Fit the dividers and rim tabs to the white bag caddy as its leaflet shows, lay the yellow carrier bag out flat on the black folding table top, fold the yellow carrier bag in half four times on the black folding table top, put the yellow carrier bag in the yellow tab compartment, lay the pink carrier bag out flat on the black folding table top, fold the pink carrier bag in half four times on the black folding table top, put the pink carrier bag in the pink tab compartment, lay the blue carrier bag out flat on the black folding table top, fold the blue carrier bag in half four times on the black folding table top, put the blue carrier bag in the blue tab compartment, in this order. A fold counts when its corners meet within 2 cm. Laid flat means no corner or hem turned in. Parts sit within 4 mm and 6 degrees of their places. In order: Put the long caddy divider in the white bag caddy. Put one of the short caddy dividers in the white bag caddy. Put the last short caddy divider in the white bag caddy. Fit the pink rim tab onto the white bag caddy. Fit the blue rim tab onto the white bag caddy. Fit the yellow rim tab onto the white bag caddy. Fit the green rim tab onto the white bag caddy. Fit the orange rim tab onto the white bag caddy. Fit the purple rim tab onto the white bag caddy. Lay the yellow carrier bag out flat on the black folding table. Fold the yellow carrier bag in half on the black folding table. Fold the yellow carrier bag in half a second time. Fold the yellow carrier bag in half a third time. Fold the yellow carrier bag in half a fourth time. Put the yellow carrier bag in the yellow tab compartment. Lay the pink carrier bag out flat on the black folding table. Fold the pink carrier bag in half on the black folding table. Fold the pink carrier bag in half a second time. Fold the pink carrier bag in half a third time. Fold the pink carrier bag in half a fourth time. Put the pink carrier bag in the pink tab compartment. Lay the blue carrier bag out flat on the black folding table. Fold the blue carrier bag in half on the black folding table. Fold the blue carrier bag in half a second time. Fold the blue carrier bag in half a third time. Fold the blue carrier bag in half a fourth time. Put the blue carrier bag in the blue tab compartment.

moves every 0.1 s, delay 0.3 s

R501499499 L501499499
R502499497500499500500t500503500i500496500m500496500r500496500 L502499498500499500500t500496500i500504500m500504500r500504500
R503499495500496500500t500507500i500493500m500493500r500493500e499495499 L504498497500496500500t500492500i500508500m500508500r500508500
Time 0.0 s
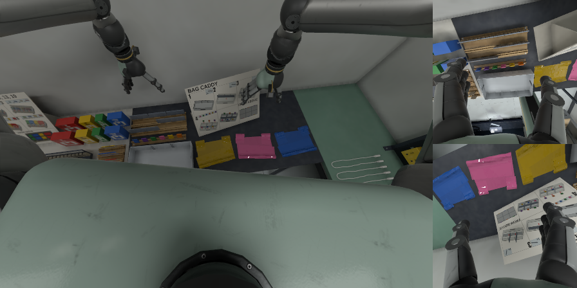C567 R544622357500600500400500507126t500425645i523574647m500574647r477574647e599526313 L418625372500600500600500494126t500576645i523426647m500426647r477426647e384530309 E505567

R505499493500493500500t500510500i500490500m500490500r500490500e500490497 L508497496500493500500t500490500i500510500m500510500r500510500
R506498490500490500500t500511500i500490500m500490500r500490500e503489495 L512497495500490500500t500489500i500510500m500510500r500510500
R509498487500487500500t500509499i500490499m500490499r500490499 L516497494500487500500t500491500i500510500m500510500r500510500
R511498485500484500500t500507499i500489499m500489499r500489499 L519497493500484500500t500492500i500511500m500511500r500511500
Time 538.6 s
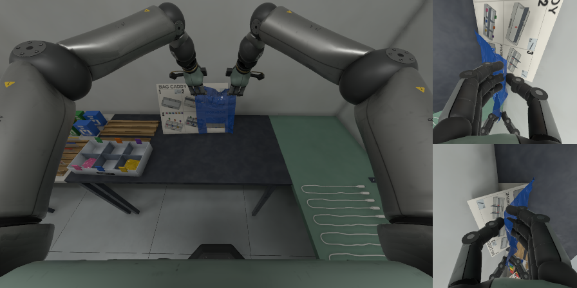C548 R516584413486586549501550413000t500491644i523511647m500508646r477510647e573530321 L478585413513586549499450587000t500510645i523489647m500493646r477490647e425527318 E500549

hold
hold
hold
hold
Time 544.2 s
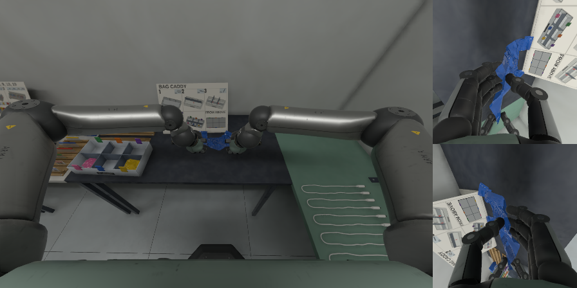C548 R517633367486581556501557418000t500491644i523511647m500508646r477510647e598556315 L479634367513581557499443582000t500510645i523489647m500493646r477490647e399552312 E500549

R499528471506500500500 L499528470506500500500e498520496
R499528471507500500500 L500527471506500500500e498520497
R499528470507500500500 L500528471506500500500
R500525473506500500500 L501525473506501500500
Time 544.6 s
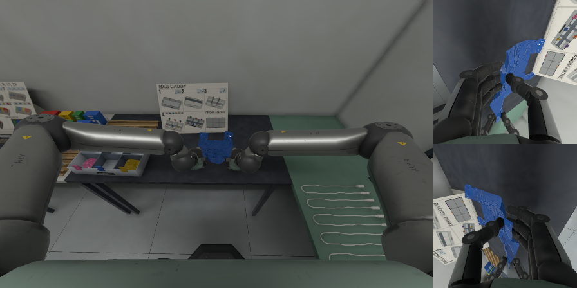C548 R517646355486578561501562422000t500491644i523511647m500508646r477510647e600565313 L479646355513578562499438578000t500510645i523489647m500493646r477490647e398560311 E500549

R500520477504500500500 L501520478505501500500
R500513485503500500500 L500513485504500499500
R500506492 L499507492
Ri500504501
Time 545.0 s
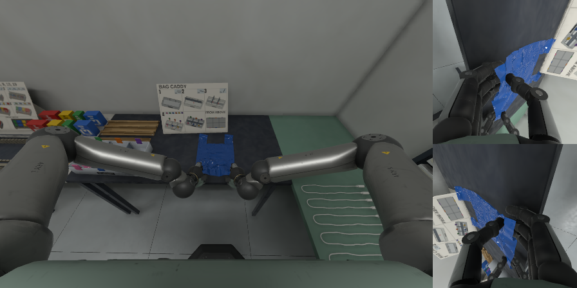C548 R517657345486572568501569427000t500491644i523511647m500508646r477510647e601573311 L479657345513572568500432573000t500510645i523489647m500493646r477490647e397568309 E500549

Ri500510502
Ri500511502 L500500499
hold
Rt500497501i500505502m500503501 Lt500503501i500497501m500496501
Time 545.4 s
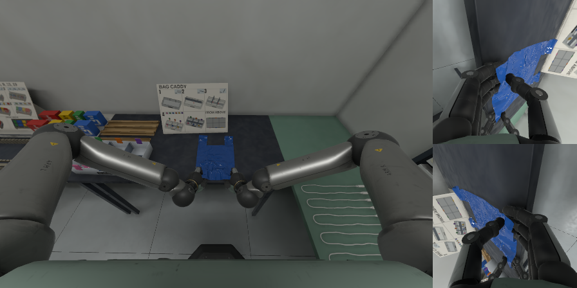C548 R517660341486570570501571429000t500491644i523506645m500508646r477510647e599572313 L479660341513570570499429570000t500510645i523493646m500493646r477490647e400567311 E500549

R500502496t500492501i500509503m500508501r500504500 L501501497t500507501i500492501m500492501r500496500
R500504494t500488501i500514503m500512501r500508500 L500503495t500512500i500487501m500487501r500493500
R499504492t500488500i500519503m500515501r500511500 L500503492t500512500i500483501m500488500r500490500
R499506490t500488500i500525502m500521501r500513500 L500505490t500512500i500479502m500484501r500488500
R500507488t500488500i500527502m500526501r500516500 L501506489t500511500i500474502m500480501r500488500
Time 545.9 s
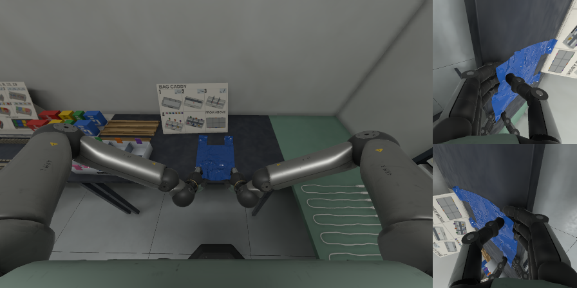C548 R517660341486570570501571429002t500489645i523506645m500508646r477511647e599572313 L479661341513570570499429570003t500511645i523493645m500490646r477490647e400567311 E500549

R500508487t500488500i500536502m500530501r500520501 L501507489t500512500i500469502m500476501r500484500
R499509487t500488500i500537502m500532501r500525500 L501508488t500512500i500464502m500468501r500480501
R499510487t500487500i500543501m500537501r500530500 L500509487t500513500i500459501m500465501r500473501
R499510492500500501500t500487499i500547499m500537499r500524499 L500509490t500513500i500453499m500459500r500470500
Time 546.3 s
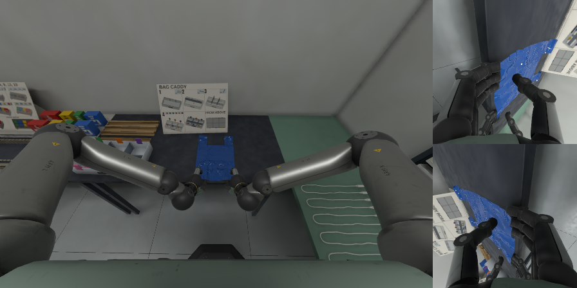C548 R517660339486570570501571430019t500477645i523511643m500514644r477517645e598572313 L479661339513569571499429570020t500523645i523489643m500485645r477483646e400567312 E500549

Rt500487499i500522499m500510500r500510500 Lt500513500i500471500m500484500r500485500
Rt500491500i500498502m500496502r500501502 Li500499502m500501501r500496500
Ri500488504m500490503r500497502 Li500512504m500509502r500502501
Rt500497500r500497501 Lm500508502
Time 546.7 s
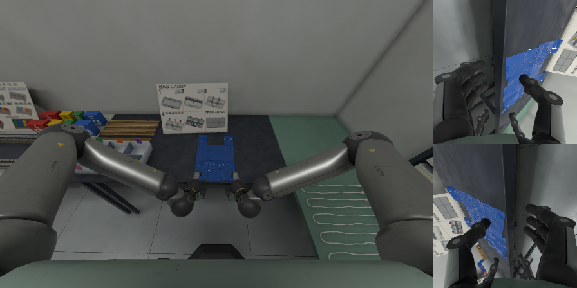C548 R517663334486571569501570429064t500464645i523544645m500546645r477542645e595572315 L478663334513570570500430571061t500536645i523458645m500457646r477462647e402568313 E500549

Ri500493501 Li500508501m500505501r500502500
Li500504500
Lr500501500
hold
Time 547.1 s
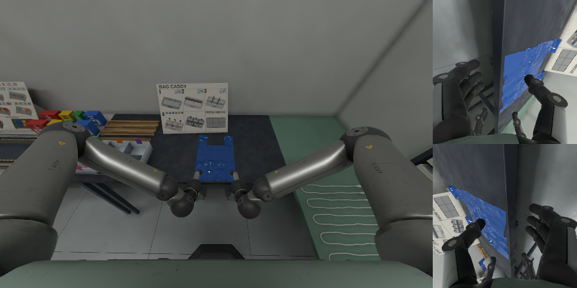C548 R517662334485570570500571430076t500454645i523550646m500548646r477547647e595570315 L479662333514570570499429571077t500546645i523449646m500451646r477453646e403567312 E500549

hold
hold
R500500500
hold
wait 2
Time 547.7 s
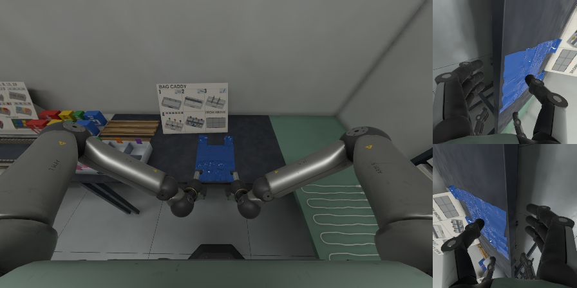C548 R517663334485570570500571430075t500453645i523546647m500546647r477546647e595570315 L479663334514570570499429571075t500547645i523454647m500454647r477454647e403567312 E500549

R499487499t500501500i500497500m500497500r500497500 L501487500t500498500i500503500m500503500r500503500
R498473499t500504500i500493500m500493500r500493500 L502474500t500495500i500507500m500506500r500507500e468527475
R499471501500500500500t500508500i500490500m500490500r500490500 L500471501t500492500i500510500m500509500r500510500e470534471
R499475503t500510500i500489500m500489500r500489500 L500475503t500490500i500511500m500511500r500511500e483533476
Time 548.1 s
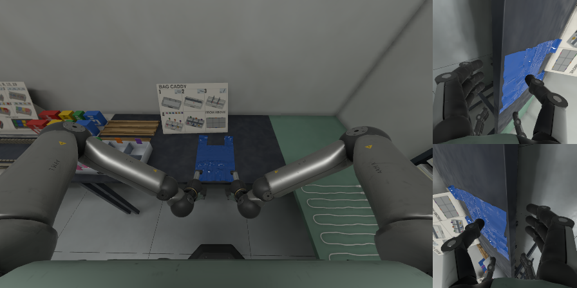C548 R517662334485570570500571430075t500453645i523546647m500546647r477546647e594570315 L479662333514570570499429571075t500547645i523454647m500454647r477454647e403567312 E500549

R499479505t500511500i500488500m500488500r500488500 L500479506t500489500i500512500m500512500r500512500e492531480
R501484509499499501500t500512500i500488500m500488500r500488500 L498484509499500500500t500489500i500512500m500512500r500512500e495520488
R501487513498498502500t500512500i500488500m500488500r500488500 L498488513498501499500t500488500i500512500m500512500r500512500e496500496
R501490521497497503500t500512500i500488500m500488500r500488500 L498491522497502498500t500488500i500512500m500512500r500512500
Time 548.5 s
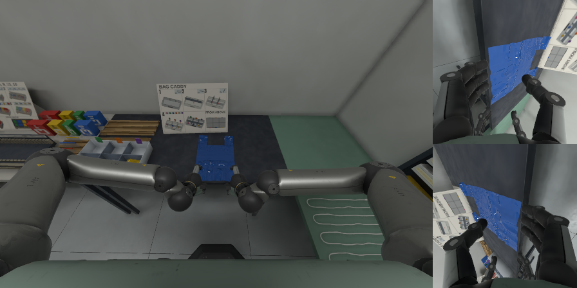C548 R517651335485570570500571429058t500460645i523535647m500535647r477536647e608588300 L479651335514570570499430571058t500539645i523464647m500464647r477465647e391580302 E500549

R501492530496497504500t500512500i500488500m500488500r500488500 L497493531496502498500t500487500i500512500m500512500r500512500
R502493538496497504500t500512500i500495500m500495500r500495500 L497493538496502497500t500488500i500505500m500506500r500505500
R502495542495496504500t500505500i500495500m500495500r500495500 L497494543495503497500t500494500i500505500m500506500r500505500
R502495545495496505500t500505500 L496495545495503497500t500498499i500501500m500502499r500501500
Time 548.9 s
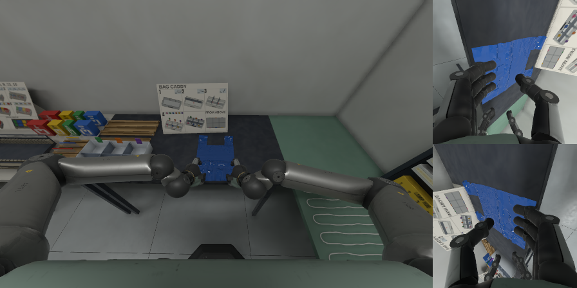C548 R517646343481572566501568426032t500472645i523522647m500522647r477522647e611596292 L478646343516573567499433574032t500527645i523478647m500478647r477478647e388582298 E500549

R502496546495497505500t500502499i500497499m500497499r500498499 L497496546495502497500t500496498i500504499m500504499r500504499
R501498542496498502500t500508497i500495498m500495498r500495498 L499498543496501498500t500499500i500501500m500501500r500501500
R501500539497499500500t500502500i500499500m500499500r500499500 L499500540496500500500t500496499i500502500m500502500r500502500
R500505538497502497500t500503499i500499500m500499500r500499500 L500504538497499503500t500494498i500502499m500503499r500502499e523494518
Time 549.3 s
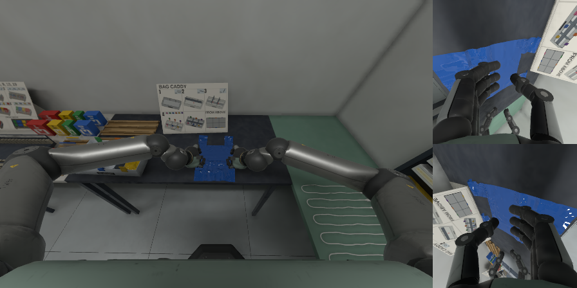C548 R518644362473576559500562421018t500480645i523516647m500516647r477516647e611590295 L477645362522577560499438579017t500519645i523483647m500484647r477484647e386576299 E500549

R500510537497504494500t500506498i500497499m500497499r500497499 L501509538497497505500t500499500i500501500m500499500r500500501
R499513537497505493500t500499500i500501500m500501500r500501500 L501514538497496506500m500499500r500499500
R499516536497505492500t500498502 L501517536498496506500
R499517534498505492500t500497502i500503501m500503501 L501517533498496506500i500499500
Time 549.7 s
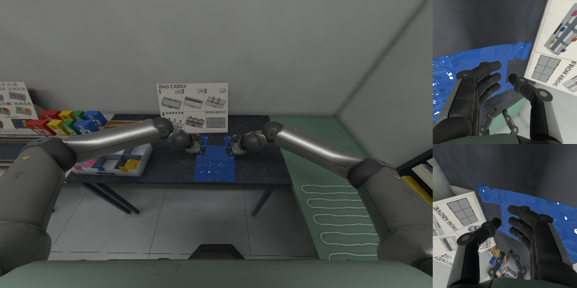C548 R517646380475579555501557418012t500484644i523514646m500514646r477514646e605588302 L476646380520580556500443582011t500515644i523486646m500487646r477486646e393574305 E500549

R499515531498505493500r500501501 L501515530498496505500
R499512527498504494500 L501512527498497505500
R499508523499503495500 L501508523498497504500
R500505519499502496500 L501505519499498503500
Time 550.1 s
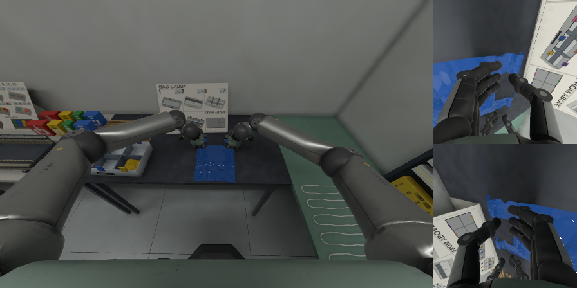C548 R517653394486584553501554416013t500484645i523514646m500514646r477514646e589587311 L476653394511584553499447584013t500516644i523486646m500485646r477485647e408574312 E500549

R500503518499502498500 L501504517500499502500
R500503514 L500503514500499501500
R500503511500501499500 L500503512499499501500
R500503509 L500503510
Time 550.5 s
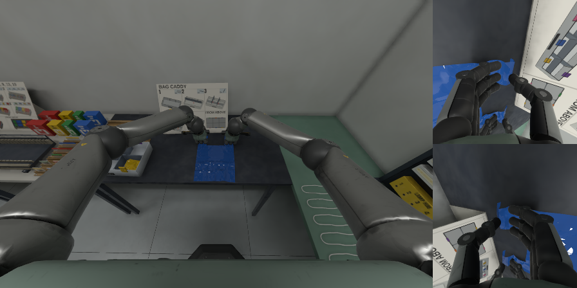C548 R516658406495586551501551414014t500483645i523515646m500515646r477515647e575584316 L476658406504586551499449586013t500516644i523485646m500485646r477485647e421575317 E500549

R500503508 L500503507
R500503506 L500503505
R500502505 L500502505
R501503502 L500502503
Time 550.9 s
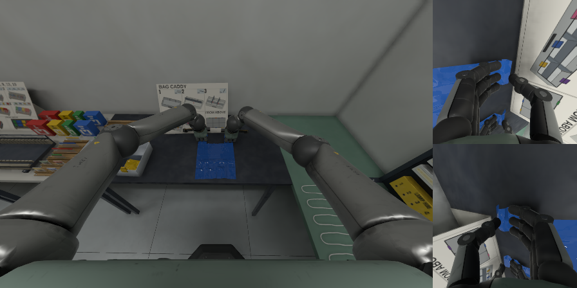C548 R516660411497586550501550414014t500483645i523515646m500515646r477515647e568583318 L476660412502587550499450587013t500516644i523485646m500485646r477485647e429574318 E500549

R501503500r500501500
Ri500502501 Li500499501
Rm500502501
Ri500503502 Lm500499501
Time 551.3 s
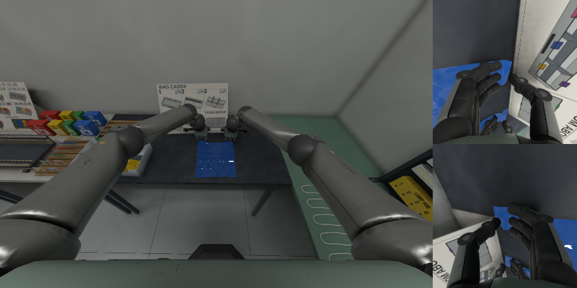C548 R516660414497586550500550414013t500483645i523513646m500514646r477514646e565582319 L476661414502587550499450587013t500516644i523486646m500486646r477485646e433575319 E500549

Rr500502501
Ri500504502m500503502 Li500498502
Rr500502501 Li500497502m500498501r500500501
Ri500505502r500502501
R501503499
Rm500504501r500502501 Li500496501
Ri500505501 Lm500497501
Lr500499500
Ri500506501m500504501 Li500496501
Ri500506502r500502500 Li500495501m500497500
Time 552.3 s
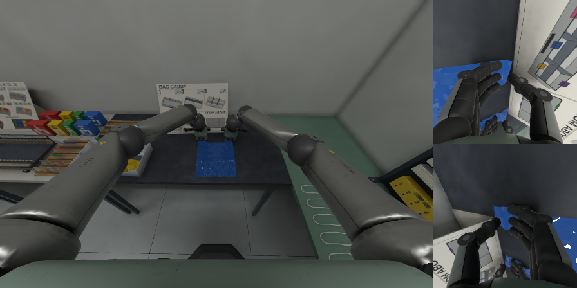C548 R516660414497586550500550414013t500483645i523514647m500514647r477515647e565582319 L476661414502587550499450587013t500516645i523486647m500486647r477486647e433575319 E500549

R501502498t500499500i500507502m500505501r500504500 L500501499t500502500i500494501m500496500r500498499
R501497498t500495500i500511502m500510501r500508500 L500495499t500505500i500490501m500492500r500494499
R501490498t500492500i500516501m500514501r500512500 L500488498t500508501i500485501m500488501r500491500
R500486498t500489500i500519500m500517500r500511500 L500484498t500511500i500486500m500488500r500489500
R500484497t500488500i500515499r500510500 L500484497t500512500m500490499r500489500
R500486492t500487500i500508499m500508499r500509500 L500485492501500500500t500513500i500493499m500491500r500489500
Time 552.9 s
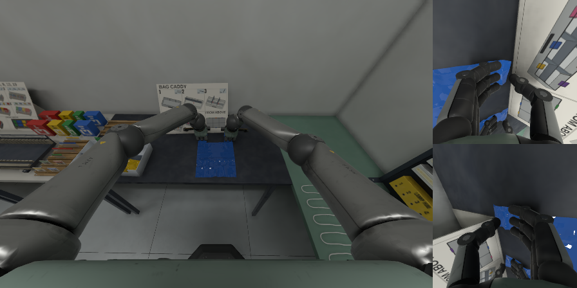C548 R516660414497586550501550414015t500483645i523515646m500515647r477516646e565582319 L476661414502587550499450587015t500517645i523485646m500484646r477485646e433574319 E500549

R501487486501499501500t500487500i500505500m500507500r500510500 L500487486t500513500i500492499m500490500r500489500
R500489475t500487500i500506500m500508500r500511500 L500488475501501499500t500513500i500490500m500489500r500488500
R500489465t500487500i500509500m500510500r500512500 L501489465t500513500i500489500m500489500r500488500
R500489458501499501500t500487500i500511500m500511500r500512500 L501490457t500513500i500488500m500488500r500488500
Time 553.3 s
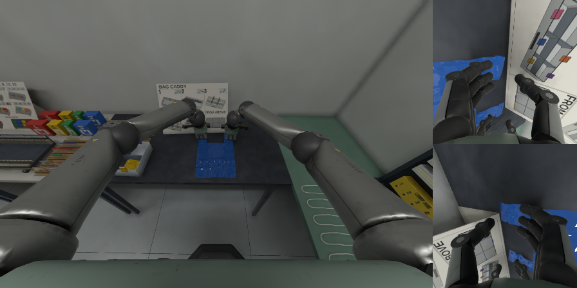C548 R516654413497586550501551414045t500471645i523535647m500533647r477530647e568580319 L476654413502586550499450586041t500529645i523469647m500470646r477471646e429572319 E500549

R500491453t500487500i500512500m500512500r500512500 L501491452501500500500t500513500i500488500m500488500r500488500
R500492449500500501500t500489500i500510500m500510500r500510500 L501492448501500499500t500512500i500489500m500489500r500489500
R500493448500500501500 L501493447i500493500m500493500
R500495450501499501500 L501495450500501500500e483502493
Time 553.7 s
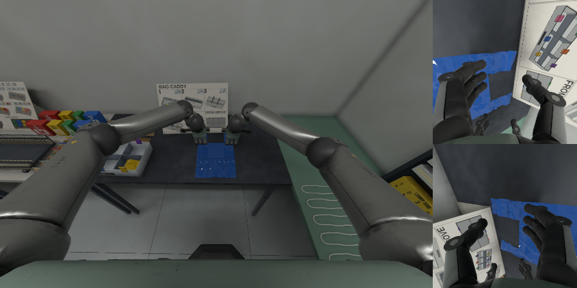C548 R517649401495586552501552414065t500458645i523541647m500541647r477541647e581583315 L477650401503586551499449586064t500541645i523459647m500459647r477460646e416572316 E500549

R499496453e514504492 L501497453501501500500e488501495
R499498457501500501500e511494498 L500499456501500500500
R499500460502500500500e510486502 L500500459502499500500
R500502459502500500500e507485503 L500501460502499500500e499497500
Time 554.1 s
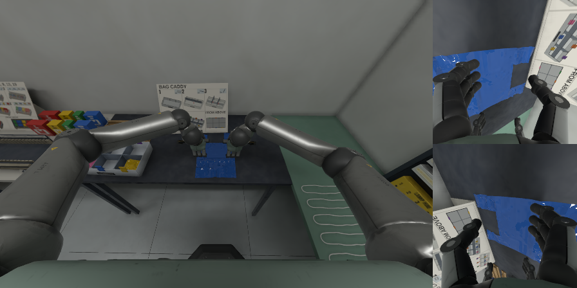C548 R517646377493584553501553415088t500447645i523552647m500552647r477552647e591587310 L478646377505585553499447585089t500554645i523448647m500448647r477448646e405573312 E500549

R499503457502500500500e503484505 L501503457502500501500e504489506
R500504459502500500500e497484508 L501504459503500501500e509483508
R500504461503500500500e492484510 L501505461503500501500e515483511
R500505465503500500500e487487511 L499505465502499501500e520486511
